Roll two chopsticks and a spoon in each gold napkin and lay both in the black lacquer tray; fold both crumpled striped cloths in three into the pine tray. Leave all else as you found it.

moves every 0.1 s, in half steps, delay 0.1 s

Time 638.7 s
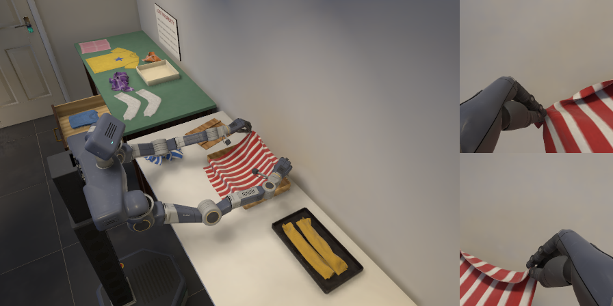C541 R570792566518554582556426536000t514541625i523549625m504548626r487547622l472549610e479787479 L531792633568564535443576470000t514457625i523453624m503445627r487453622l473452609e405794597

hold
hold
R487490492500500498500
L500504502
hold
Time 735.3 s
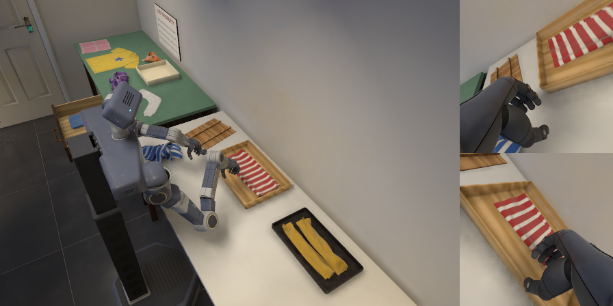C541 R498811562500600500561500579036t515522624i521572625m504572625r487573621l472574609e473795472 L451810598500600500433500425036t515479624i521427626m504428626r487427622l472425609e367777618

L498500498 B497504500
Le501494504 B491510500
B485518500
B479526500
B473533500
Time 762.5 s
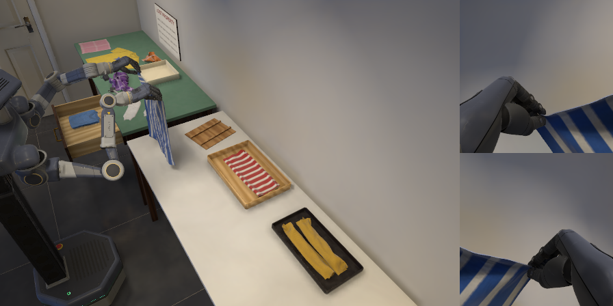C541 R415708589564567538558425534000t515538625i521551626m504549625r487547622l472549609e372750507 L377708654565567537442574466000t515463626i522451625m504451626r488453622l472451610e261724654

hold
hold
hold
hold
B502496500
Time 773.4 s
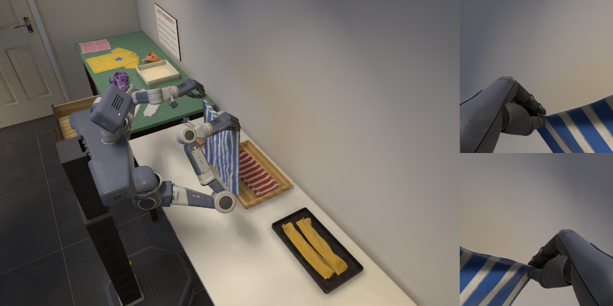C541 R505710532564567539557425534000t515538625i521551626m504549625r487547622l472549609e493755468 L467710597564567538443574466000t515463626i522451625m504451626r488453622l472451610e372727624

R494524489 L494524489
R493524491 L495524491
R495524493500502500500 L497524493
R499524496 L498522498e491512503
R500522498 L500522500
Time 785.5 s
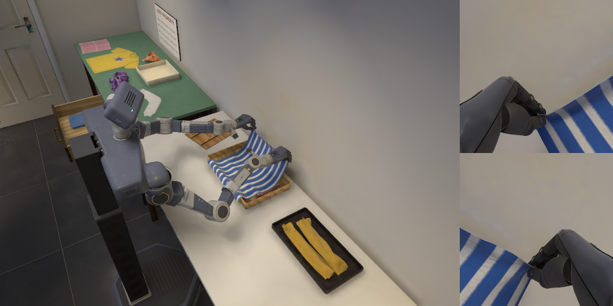C541 R575789571560572535562431536000t515538625i521551626m504549625r487547622l472549609e485784477 L536789637560572535437569464000t515463626i522451625m504451626r488453622l472451610e409769614

hold
hold
hold
hold
hold
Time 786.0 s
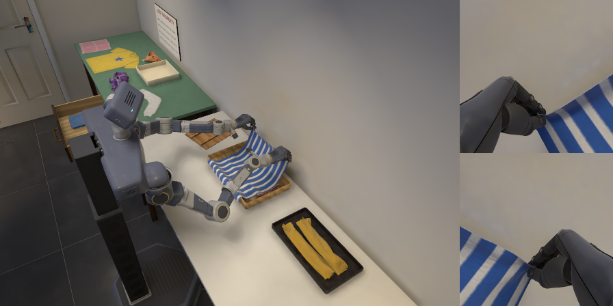C541 R574788571560572535562430536000t515538625i521551626m504549625r487547622l472549609e486784477 L536788637560572535438569464000t515463626i522451625m504451626r488453622l472451610e409769614

hold
hold
hold
R500502500 L500502500
R502508500 L502508500500500498500
R506514501500500498500 L506514501
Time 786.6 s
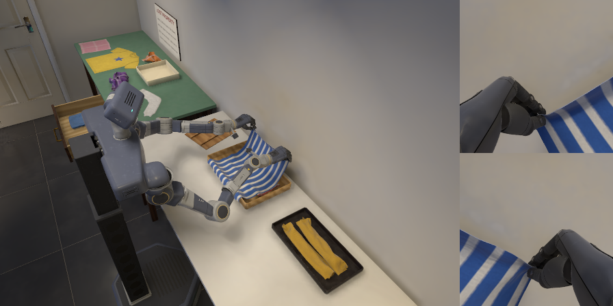C541 R575789571560572535562430536000t515538625i521551626m504549625r487547622l472549609e486784478 L536789637560572535438569464000t515463626i522451625m504451626r488453622l472451610e410769614

R506522503503500496500 L508520501503500496500
R505526505503500496500 L508524503
R506528503 L508528503501500496500
R506524501501500496500 L506524503
R504522501 L502524500
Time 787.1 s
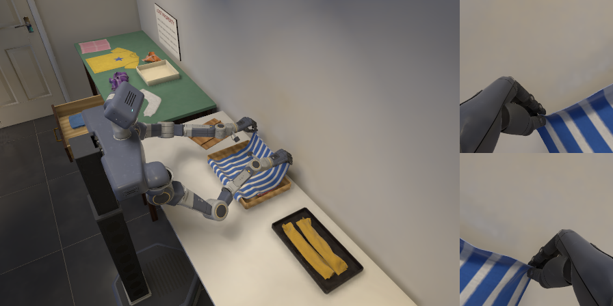C541 R577795572561570536561429535000t515538625i521551626m504549625r487547622l472549609e483785481 L539795638562570536440571465000t515463626i522451625m504451626r488453622l472451610e412774609

R498520500 L500518500
R496518497 L496518497502500500500
R494516497 L495516495
R494512497 L494512497
R493510493 L492508497
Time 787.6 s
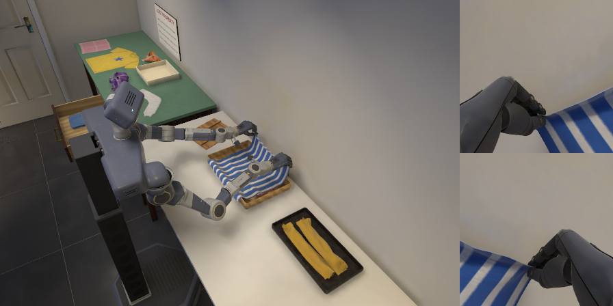C541 R577801572562569536560428535000t515538625i521551626m504549625r487547622l472549609e481787483 L539801638562570536440572465000t515463626i522451625m504451626r488453622l472451610e413777606

R489506492 L489506494
R484504489 L483504491
R480502486 L480504486e485506504
R478502486 L478504486
R478504486 L478504488
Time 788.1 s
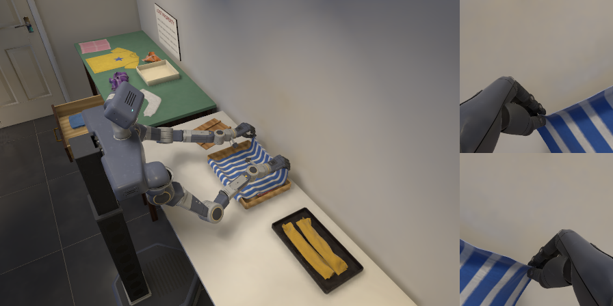C541 R574803571562569536560428535000t515538625i521551626m504549625r487547622l472549609e478790480 L536803636562570536440572465000t515463626i522451625m504451626r488453622l472451610e410780606

R480506486500500502500 L478504486
R480508488 L478506486
R478506486500500502500 L478508486498500502500
R478508484498500502500 L478508486497500504500
R478508486497500504500 L478508486497500504500
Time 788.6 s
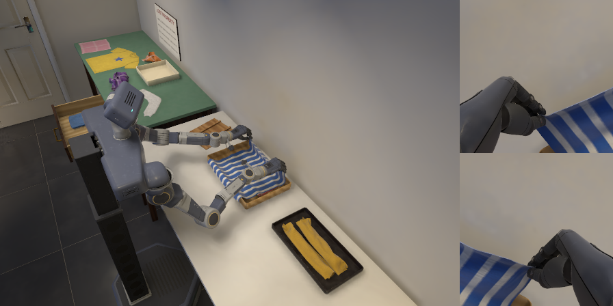C541 R569805567562570536561429535000t515538625i521551626m504549625r487547622l472549609e474794476 L530805633562570536439571465000t515463626i522451625m504451626r488453622l472451610e404783606

R476510488 L476508488497500504500
R476510486498500502500 L476510486
R474512485497500504500 L476512486500500502500e484506501
R476512484 L476514486499500504500
R476514484500500502500e489510484 L476514486
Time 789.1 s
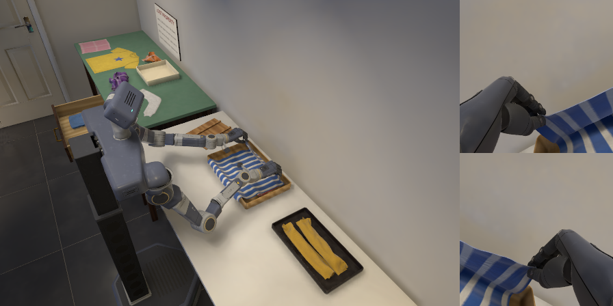C541 R562809564560573534563431536000t515538625i521551626m504549625r487547622l472549609e470798472 L524808630560572535438569463000t515463626i522451625m504451626r488453622l472451610e398786606

R476516486500500502500 L476516486497500504500
R476516486497500504500 L476514486
R476516486 L476514486497500504500
R478514486497500504500 L476518486
R478516486497500506500 L478516486497500504500
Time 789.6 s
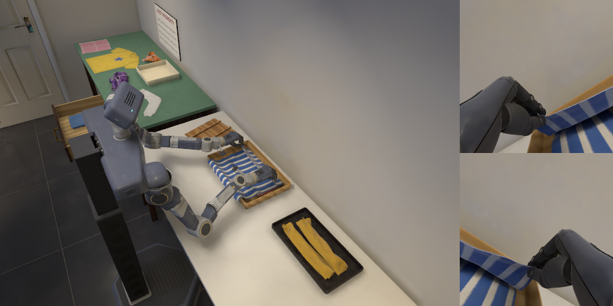C541 R556813560558574533564433537000t515538625i521551626m504549625r487547622l472549609e465801468 L518813626557575533435566462000t515463626i522451625m504451626r488453622l472451610e393789605

R478516486497500506500 L478518486497500506500
R480518486497500506500 L480514486497500506500
R481514491 L482514489497500506500
R485510491497500504500 L485510491
R491506492 L489506494500500502500
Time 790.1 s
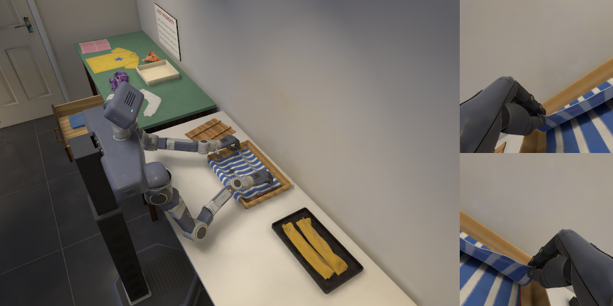C541 R551818557554578531567437539000t515538625i521551626m504549625r487547622l472549609e461803466 L513818623554578531433562461000t515463626i522451625m504451626r488453622l472451610e388791603

R495502495 L494502497
hold
hold
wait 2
R493504495 L492504497
R487510492500500502500 L487508492500500502500
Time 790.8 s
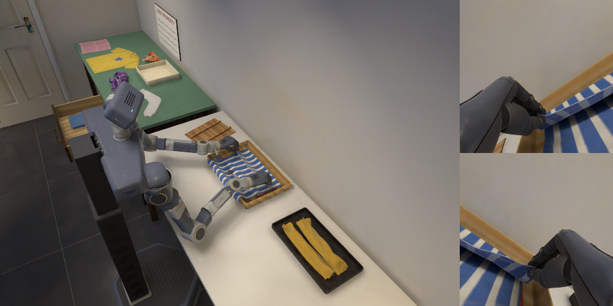C541 R550819556553579531568438540000t515538625i521551626m504549625r487547622l472549609e460803465 L511819622553579531432562460000t515463626i522451625m504451626r488453622l472451610e387791603

R484514489 L484514489e490502498
R482514489500500502500 L482516489498500502500
R484514489497500504500 L481516491497500504500
R485512491 L484512489
R487512492497500504500 L487510492497500504500
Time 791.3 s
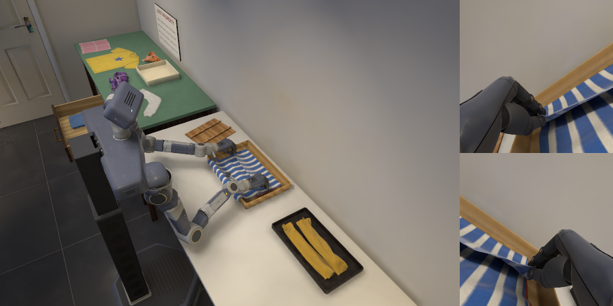C541 R546823554552580530569440540000t515538625i521551626m504549625r487547622l472549609e456805464 L507823620552580530431560460000t515463626i522451625m504451626r488453622l472451610e384793602

R487510492 L489510492
R491506494500500502500 L491508494500500502500
R492504497500500502500 L493506495500500502500
R494502497 L494500497
hold
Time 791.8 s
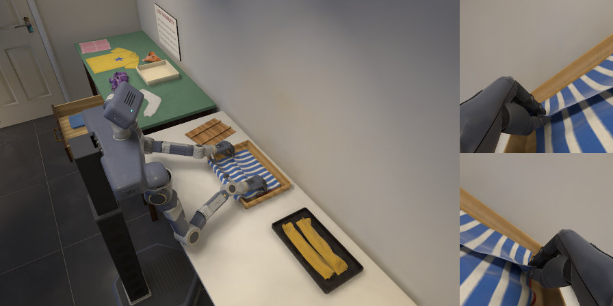C541 R543825553550582529571442541000t515539625i521551626m504549625r487547622l472549609e453806463 L505826618550582529429558459000t515463626i522451625m504451626r488453622l472451610e382794601

L498498500
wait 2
Lt502478492
Rt501513495i500494498m500501499r500505501l499505501 Lt502486495i498504498m500500498r499494500l499495500
R498498498t500498498i501508500m500512500r499515501l499514501 L498498498t501501498i499491500m499488500r499487501l499486501
Rt500487499i500517501m500514500r500523502l500521500 Lt500511499i500484500m500483500r499479500l500480500
Rt500484500i500518500m500517500r500517500 Lt501514499i500481500m500486499r500483500
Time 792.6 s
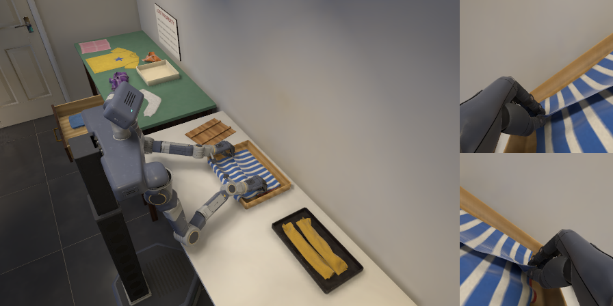C541 R543826552550582529571443541000t515539624i521552626m504552625r487553622l471554610e453806463 L505826618550582529429557459000t514463625i521449626m504448626r487447622l471446610e382794601

Ri500513499m500511500r501509499l501507499 Lt500512500i500486499m500489499r501491499l501493499
Rt500495500i500505499l501504499 Lt500505500i500494500r501496500l501495499
Ri500501499 Lm500497500l501497500
Lr500499500
hold
